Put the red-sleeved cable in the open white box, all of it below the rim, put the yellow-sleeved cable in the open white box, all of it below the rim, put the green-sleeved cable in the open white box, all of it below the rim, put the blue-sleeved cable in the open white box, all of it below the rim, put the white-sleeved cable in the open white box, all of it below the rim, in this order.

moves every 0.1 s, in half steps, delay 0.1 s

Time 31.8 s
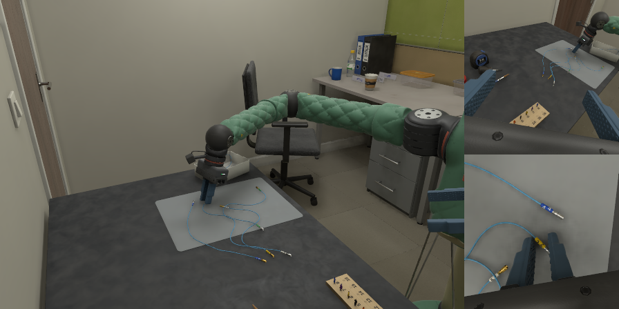C524 R476659509476595481438500578018e563609622 L590595392414529542545506589110e693675311

hold
R502498499501500502497
hold
R502498499500500500497
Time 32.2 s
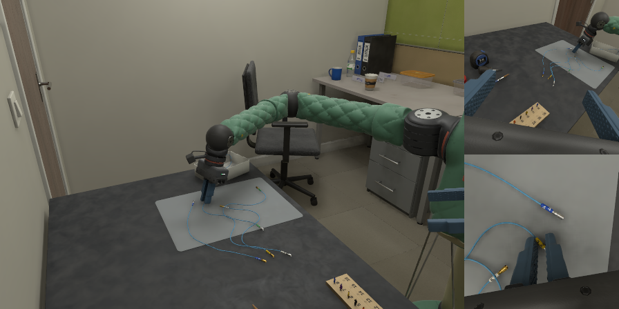C524 R476659509475595481438499578012e563609622 L590595392414529542545506589110e693675311

hold
R503498501500500500497
hold
hold
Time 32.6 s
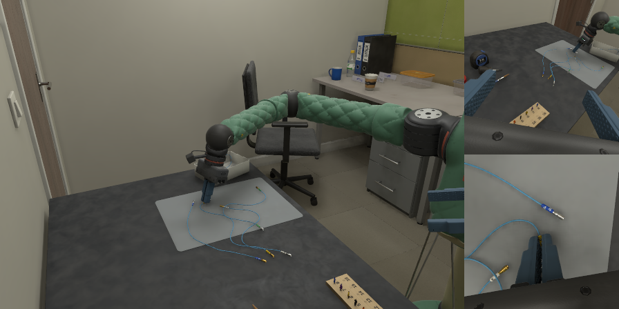C524 R476659508475595480438500578004e564609622 L590595392414529542545506589110e693675311

hold
hold
R503498501500500500507 L503496501
R503492501e493492492 L503488501e497496502
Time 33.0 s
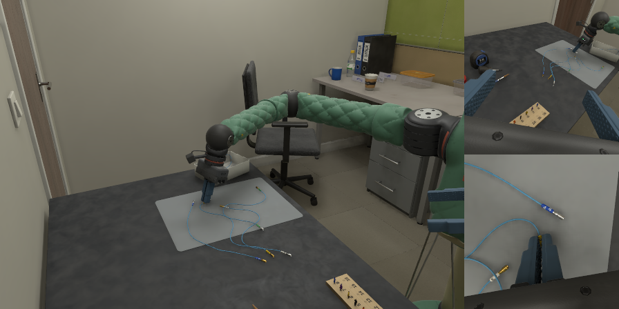C524 R476659509475595480438500578004e564609622 L590595392414529542545506589110e693675311

R503482501e493480492 L503478498e498486504
R503466501e493470492 L503468498e499476503
R503458501e493466492 L504462500e499468503
R502448499e490462492 L504452500e497460502
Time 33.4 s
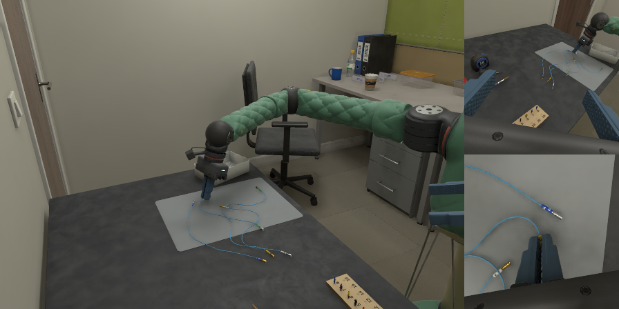C524 R476653509475595480438500578004e564603622 L590589392414529542545506589110e693669311

R502442499e490456492 L504444500e491452501
R503444498e490458492 L502446499e491454501
R502450499e493460492 L502452499e497458502
R503454501e493460492 L502454499e499460503
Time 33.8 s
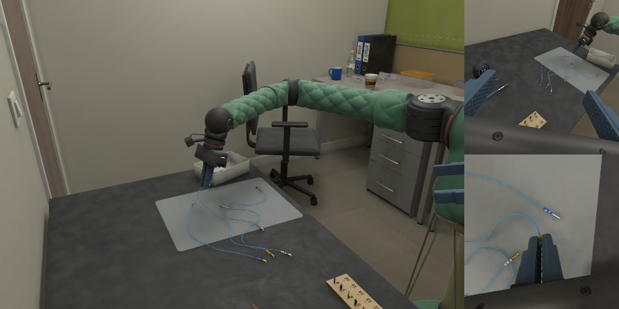C524 R476643509475595480438500578004e564594622 L590578392414529542545506589110e692659311

R503450501e493456492 L504452500e499458503
R504452500e493458492 L504454500e498460504
R502450499e490456492 L504450500e497458502
R502456499e490458492 L503456498e498462504
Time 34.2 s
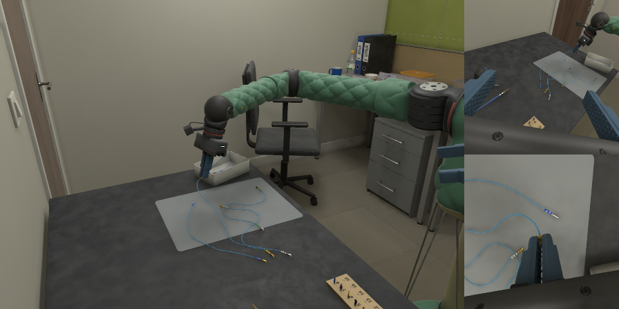C524 R476633509475595480438500578004e564585622 L590569392414529542545506589110e692649311

R502456499e490460492 L502456499e499462503
R504454500e493462492 L503456501e499462503
R504450500e493458492 L504452500e497458502
R503452501e490460492 L504456500e498462504
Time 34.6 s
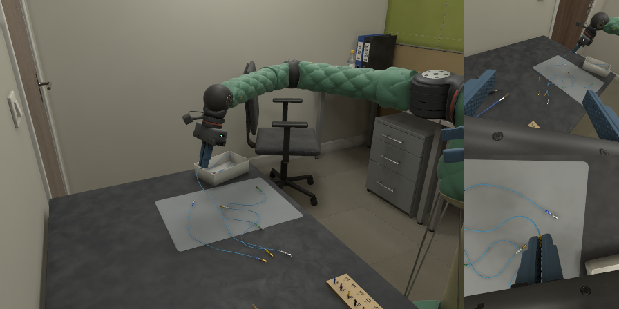C524 R476624509475595480438500578004e564575622 L590560392414529542545506589110e692640311

R502452499e490460492 L503456498e498462504
R502458499e490460492 L504458500e498464504
R502454499e490462492 L504454500e497462502
R503454501e490462492 L503454501e497462502
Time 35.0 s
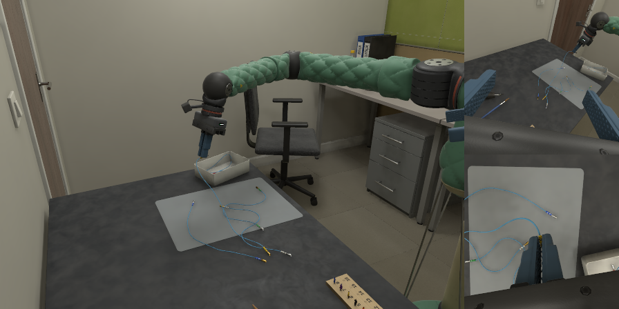C524 R476615509475595480438500578004e564567622 L590551392414529542545506589110e692632311

R504456500e490460492 L502456499e498462504
R504454500e490460492 L504456500e498462504
R503452498e490460492 L504456500e498462504
R503454501e490460492 L504456500e498462504
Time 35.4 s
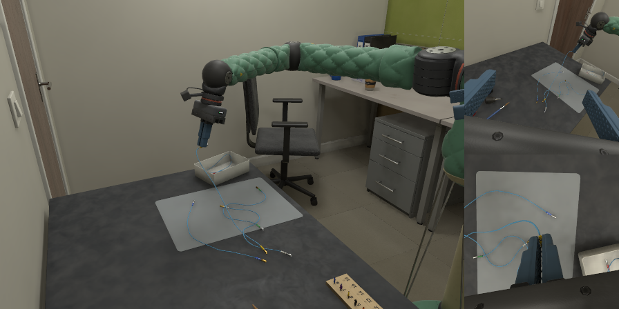C524 R476607509475595480438500578004e564558622 L590542392414529542545506589110e692623311

R503454501e490460492 L503454498e498460504
R503456501e490460492 L503456498e499462503
R503462498e490460492 L504462500e503466505
R503472498e490468492 L504474500e506478506
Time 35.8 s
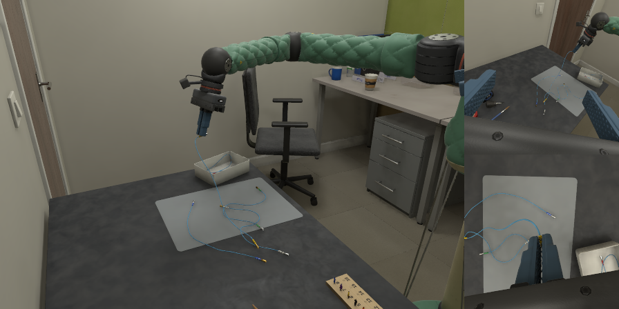C524 R476598509475595480438500578004e564549622 L590534392414529542545506589110e693614311

R503480498e490482492 L504484500e501488506
hold
hold
R503496501 L502496499
